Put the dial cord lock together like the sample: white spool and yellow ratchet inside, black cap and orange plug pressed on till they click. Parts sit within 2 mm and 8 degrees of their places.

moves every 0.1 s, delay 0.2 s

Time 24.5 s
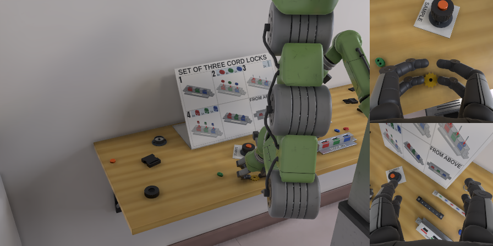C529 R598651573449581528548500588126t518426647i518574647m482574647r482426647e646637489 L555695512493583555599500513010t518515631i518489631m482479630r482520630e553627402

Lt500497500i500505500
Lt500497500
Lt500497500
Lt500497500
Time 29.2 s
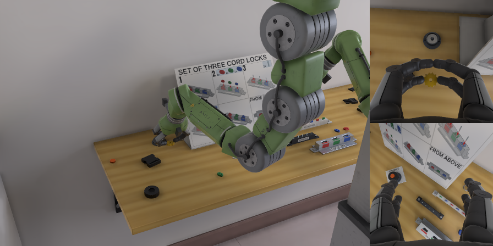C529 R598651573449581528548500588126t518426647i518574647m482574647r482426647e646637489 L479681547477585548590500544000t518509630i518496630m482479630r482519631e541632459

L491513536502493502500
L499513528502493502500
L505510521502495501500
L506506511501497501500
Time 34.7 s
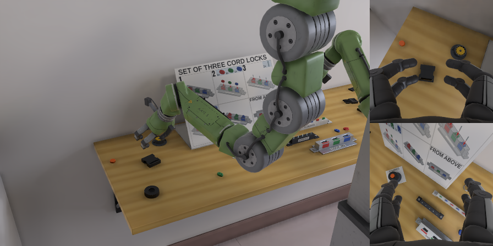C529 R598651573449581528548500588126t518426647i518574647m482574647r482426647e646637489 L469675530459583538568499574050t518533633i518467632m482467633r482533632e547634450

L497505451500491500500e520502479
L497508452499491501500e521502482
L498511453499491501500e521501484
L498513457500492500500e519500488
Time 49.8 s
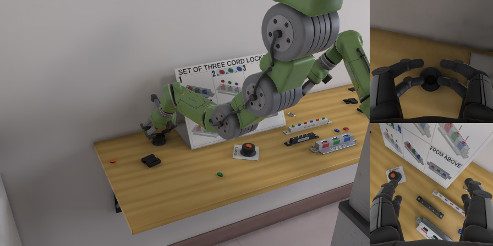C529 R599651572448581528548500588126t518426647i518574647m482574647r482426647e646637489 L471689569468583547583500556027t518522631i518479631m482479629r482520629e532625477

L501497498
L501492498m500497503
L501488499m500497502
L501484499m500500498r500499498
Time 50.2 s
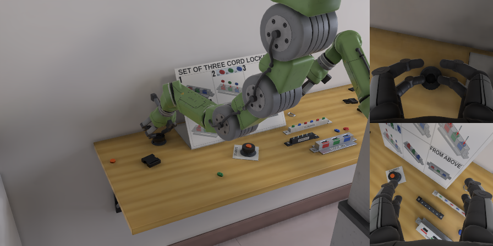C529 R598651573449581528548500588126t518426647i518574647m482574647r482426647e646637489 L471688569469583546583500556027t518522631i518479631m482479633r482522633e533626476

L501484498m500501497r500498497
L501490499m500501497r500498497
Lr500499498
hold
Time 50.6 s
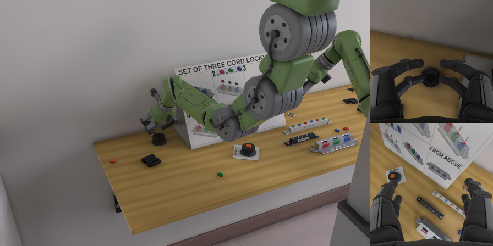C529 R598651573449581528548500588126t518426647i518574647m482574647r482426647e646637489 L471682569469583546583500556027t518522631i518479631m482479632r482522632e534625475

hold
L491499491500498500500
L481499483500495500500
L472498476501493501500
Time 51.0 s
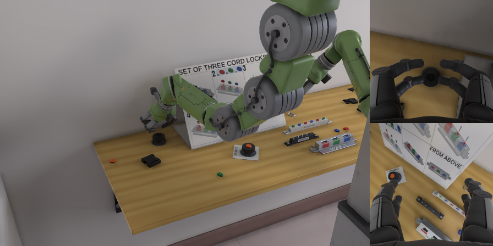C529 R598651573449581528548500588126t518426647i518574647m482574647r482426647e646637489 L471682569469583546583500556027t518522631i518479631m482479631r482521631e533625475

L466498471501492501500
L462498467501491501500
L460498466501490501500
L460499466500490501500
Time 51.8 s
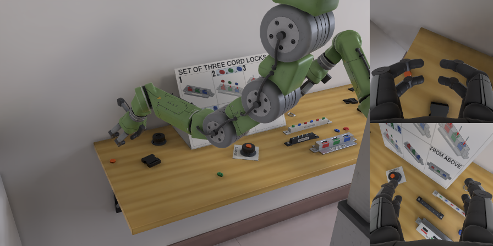C529 R598651573449581528548500588126t518426647i518574647m482574647r482426647e646637489 L440682543457582538566500575027t518522631i518479631m482479631r482521631e524625468

L486509487500496501500
L493503494
hold
L501499499
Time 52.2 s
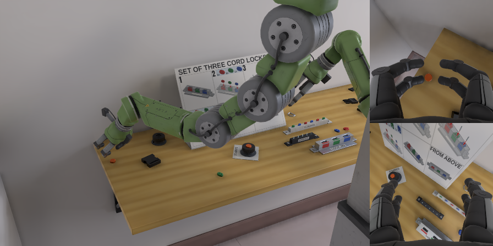C529 R598651573449581528548500588126t518426647i518574647m482574647r482426647e646637489 L431686536454581535561500579027t518522631i518479631m482479631r482521631e521624467

hold
L501501499
L500509499
L500517499
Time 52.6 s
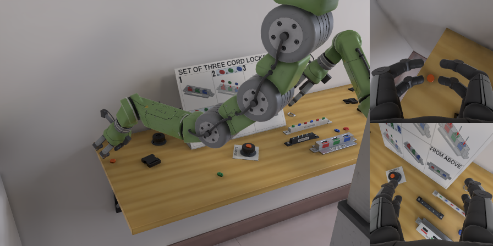C529 R598651573449581528548500588126t518426647i518574647m482574647r482426647e646637489 L431686536453581535561500580027t518522631i518479631m482479631r482521631e521624467

L500515500
L501510499
L500505500
L501505499t500497500i500503500m500503500r500497500
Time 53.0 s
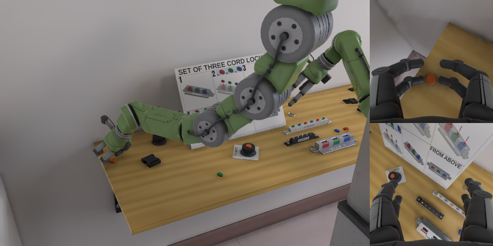C529 R598651573449581528548500588126t518426647i518574647m482574647r482426647e646637489 L430692536453581535561500580027t518522631i518479631m482479631r482521631e520624468

L501502499t500495500i500505500m500505500r500495500
L501501499i500505500m500505500
Lt500496500i500505500m500505500r500495500
Lt500497500i500505500m500505500r500495500
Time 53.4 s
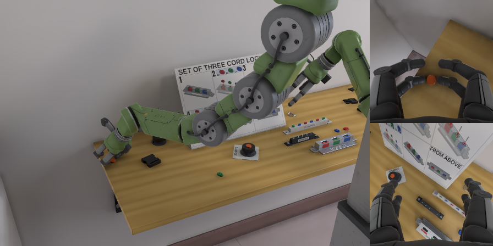C529 R598651573449581528548500588126t518426647i518574647m482574647r482426647e646637489 L430694536453581535561500580019t518517631i518483631m482483631r482517631e519624469

Lt500497500i500505500m500506500r500495500
Lt500497500i500505500m500500499r500501500
Lt500496500i500505500r500501499
Lt500496500i500505500
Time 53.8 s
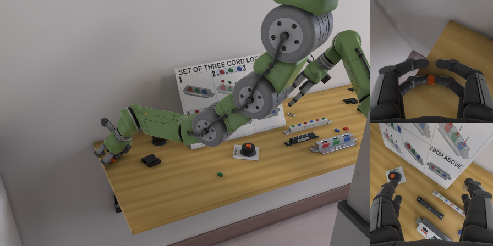C529 R598651573449581528548500588126t518426647i518574647m482574647r482426647e646637489 L430694536453581535561500580009t518514631i518489631m482485632r482515632e519624469

Lt500496500i500505500
Lt500496500i500505500
Lt500496500i500503500
Lt500496500
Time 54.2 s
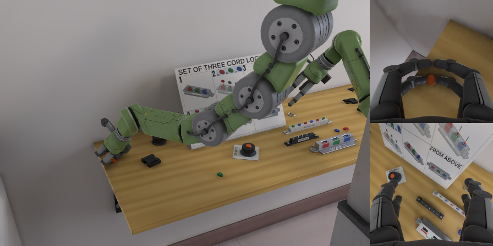C529 R598651573449581528548500588126t518426647i518574647m482574647r482426647e646637489 L430694536453581535561500580000t518509631i518494631m482484630r482516630e519624469

Lt500498499
Lt500499498i500504497m500503499r500497499
hold
Li500505497m500504498r500496498
Lm500503499r500497499
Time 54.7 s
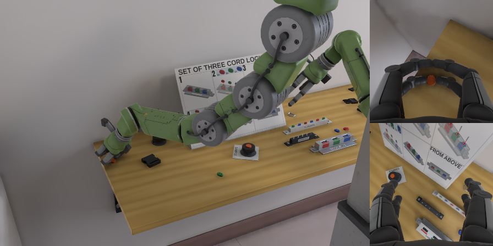C529 R598651573449581528548500588126t518426647i518574647m482574647r482426647e646637489 L430694536453581535561500580000t518508631i518495631m482485630r482515630e519624469

Lt500498499
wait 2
L501496499
L501492499t500498499
L501487500t500499499
L501485500
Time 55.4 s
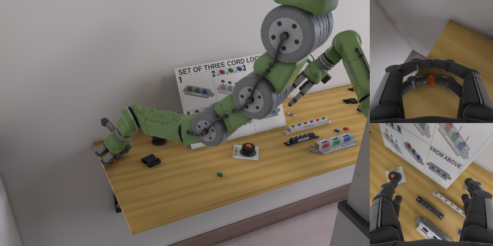C529 R598651573449581528548500588126t518426647i518574647m482574647r482426647e646637489 L430693536453581535561500580000t518508631i518496630m482485630r482515630e520624468

L501482499i500503499
L501482499
L501489499
L501495500i500503498
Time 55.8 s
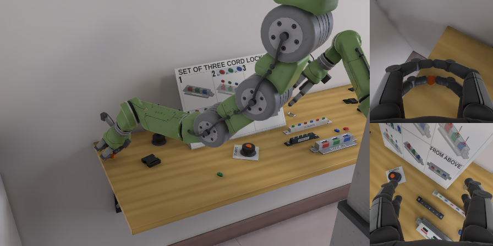C529 R598651573449581528548500588126t518426647i518574647m482574647r482426647e646637489 L431687536453581535561500580000t518509630i518496630m482485630r482515630e521624467

hold
hold
L509493506500502500500
L519488514500504500500
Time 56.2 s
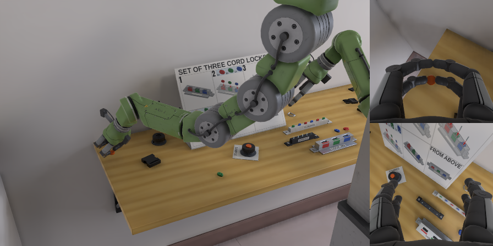C529 R598651573449581528548500588126t518426647i518574647m482574647r482426647e646637489 L431685536453581535561500580000t518509631i518496630m482485630r482515630e521624467

L528486522501506500500
L535488528501508500500
L540493532500510500500t500499499
L542498534500510500500i500502499
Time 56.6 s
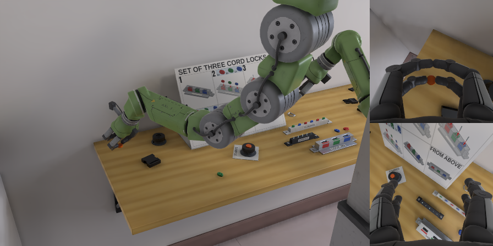C529 R598651573449581528548500588126t518426647i518574647m482574647r482426647e646637489 L441680545456581540567500574000t518509631i518496630m482485630r482515630e526625468

L542501535500510500500
L542505533500510500500
L538509529500509499500
L532511524501508499500
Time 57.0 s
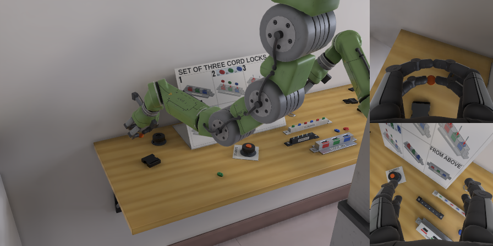C529 R598651573449581528548500588126t518426647i518574647m482574647r482426647e646637489 L459681560462581545577501563000t518509630i518496630m482485630r482515630e532626472

L523510518501506500500
L516508512500504500500
L508505506
hold
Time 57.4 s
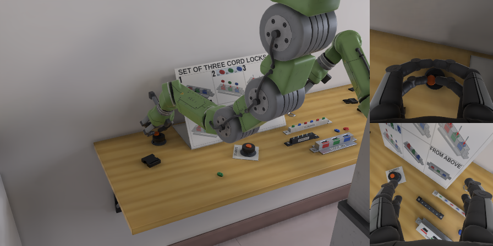C529 R598651573449581528548500588126t518426647i518574647m482574647r482426647e646637489 L470686569467581548583501556000t518509630i518496630m482485630r482515630e534625475

L501499499
hold
hold
L500500499
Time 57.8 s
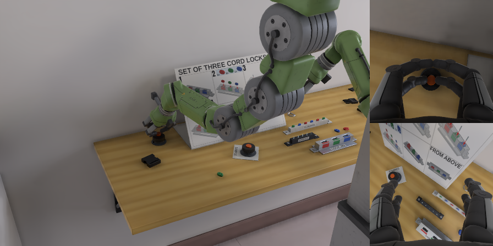C529 R598651573449581528548500588126t518426647i518574647m482574647r482426647e646637489 L471686569467581548583500556000t518509630i518496630m482485630r482515630e534625475

L500502499
L500502499
L500502499
L501502499
L501501499
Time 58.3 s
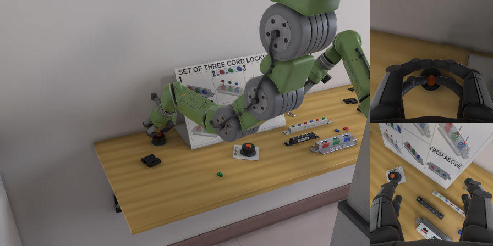C529 R598651573449581528548500588126t518426647i518574647m482574647r482426647e646637489 L471687569467581548583500556000t518509630i518496630m482485630r482515630e534625475

hold
hold
Lt500500499i500500499m500502499r500498499
Lt500505500i500493500m500499500r500501500
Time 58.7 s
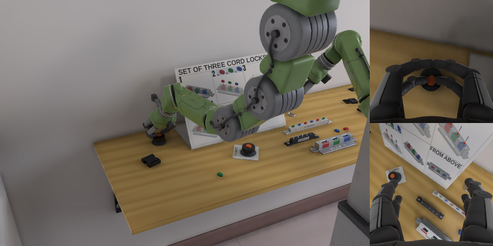C529 R598651573449581528548500588126t518426647i518574647m482574647r482426647e646637489 L471688569467581548583500556000t518509630i518496630m482485630r482515630e534625475

Lt500512502i500485500m500495500r500504500
Lt500512501i500483500m500494500r500506500
hold
Lt500503499i500494500
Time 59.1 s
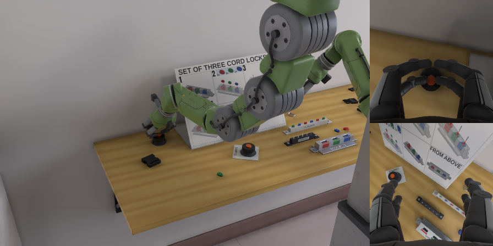C529 R598651573449581528548500588126t518426647i518574647m482574647r482426647e646637489 L471688569467581548583500556014t518517631i518487630m482483630r482517630e534625475

hold
Lt500499499i500500501
Lt500499500
Li500501500
L500498499
L500495499
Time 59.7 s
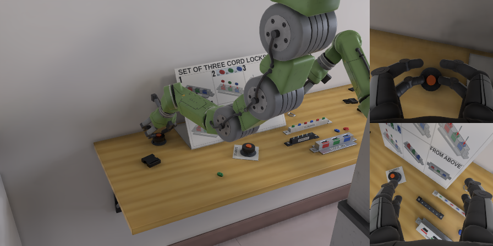C529 R598651573449581528548500588126t518426647i518574647m482574647r482426647e646637489 L471688569467581548583500556027t518521631i518478631m482479630r482521630e534625475

L501493499
L501492499
L501494499
hold
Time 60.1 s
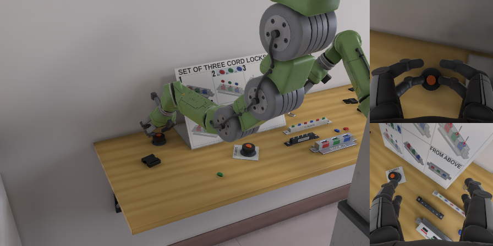C529 R598651573449581528548500588126t518426647i518574647m482574647r482426647e646637489 L471686569467581548583500556026t518521631i518479630m482479630r482521630e534625475

hold
Lt500497500i500503500m500503500r500498500
L501500499t500495500i500505500m500505500r500495500
hold
L501501499t500497500i500505500m500505500r500495500
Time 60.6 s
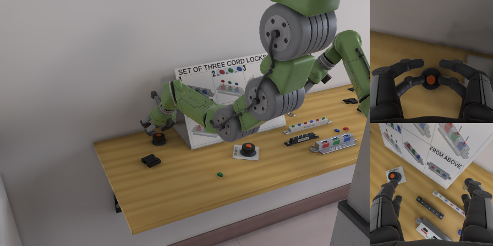C529 R598651573449581528548500588126t518426647i518574647m482574647r482426647e646637489 L471685569467581548583500556022t518518631i518481630m482481630r482520630e534625475

Lt500497500i500505500m500505500r500495500
L501500499i500505500m500505500r500495500
L501500499t500497500i500505500m500505500r500495500
L501501499t500496500i500505500m500505500r500495500
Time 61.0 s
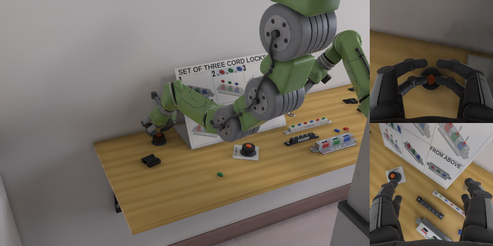C529 R598651573449581528548500588126t518426647i518574647m482574647r482426647e646637489 L471686569467581548583500556012t518514631i518487631m482487631r482514630e534625475

L500502499t500496500i500505500m500505500r500495500
L500504499t500496500i500505500m500505500r500495500
L501506499t500496500i500505500m500505500r500495500
L501507499t500496500m500503500
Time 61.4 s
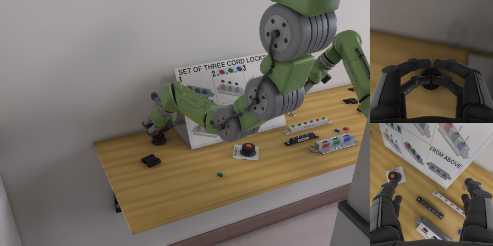C529 R598651573449581528548500588126t518426647i518574647m482574647r482426647e646637489 L471687569467581549583500556002t518510631i518493631m482493630r482508630e534625475

L501511498t500495500
L501514498t500499498i500503498m500503499r500498499
L502516497t500498498i500505497m500504499r500496499
L502518496r500497499
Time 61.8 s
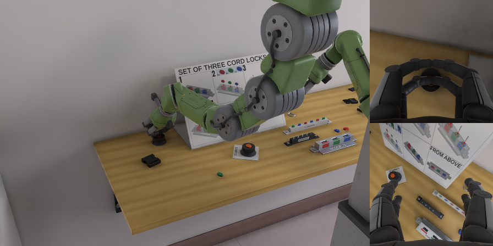C529 R599651572448581528548500588126t518426647i518574647m482574647r482426647e646637489 L471687570467580549583500556000t518507631i518494631m482494629r482506630e533625476

L502518495m500503500r500497500
Li500504498
hold
hold
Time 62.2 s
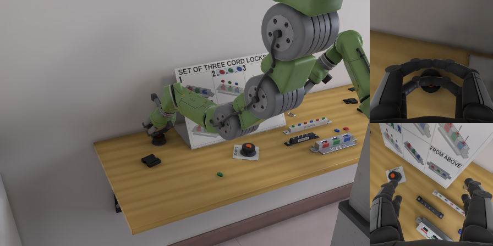C529 R599651572448581528548500588126t518426647i518574647m482574647r482426647e646637489 L470688570467581549583500556000t518508631i518495631m482494628r482506628e533625476

L503512495t500498499
L503507495r500498501
L502502496i500503498m500502500
L502498496t500499499r500498500
L502496496
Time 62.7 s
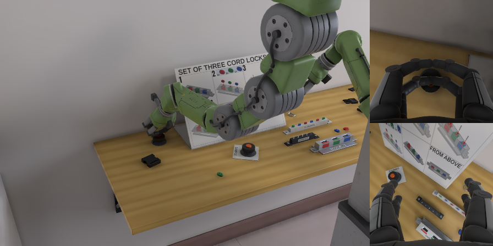C529 R598651573449581528548500588126t518426647i518574647m482574647r482426647e646637489 L471688570467581548583500556000t518508631i518495631m482494629r482506629e533625476

L501494498r500498499
L501494499t500502499i500498499m500497500r500503500
L501496499t500509500i500489500m500489501r500510501
Lt500513502i500484501m500484501r500515501
